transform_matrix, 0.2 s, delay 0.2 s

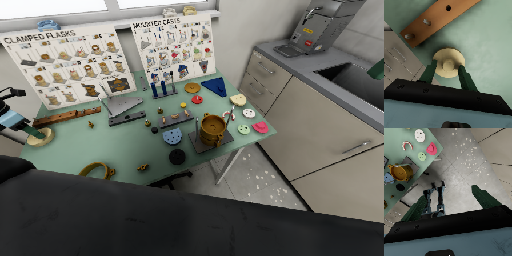R 395 -308 1233, 0 0 -100, 0 -100 0, 110. L 360 662 918, 0 1 -100, -25 -97 -1, 52. Base. Head 8 54. Camera 170 10 1338, 58 8 -81, 14 -99 0
right matrix: 1.000 0.000 0.001 0.395 0.000 -1.000 0.001 -0.308 0.001 -0.001 -1.000 1.233; gripper: 0.110
left matrix: 0.968 -0.250 -0.001 0.360 -0.250 -0.968 0.007 0.662 -0.002 -0.006 -1.000 0.918; gripper: 0.052
base: 0.000 0.000 0.000
head: 0.141 0.941

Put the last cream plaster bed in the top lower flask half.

right matrix: 1.000 0.000 0.001 0.395 0.000 -1.000 0.002 -0.308 0.001 -0.002 -1.000 1.233
left matrix: 0.968 -0.251 0.002 0.360 -0.251 -0.968 0.006 0.662 0.000 -0.007 -1.000 0.913; gripper: 0.024
head: 0.138 0.940
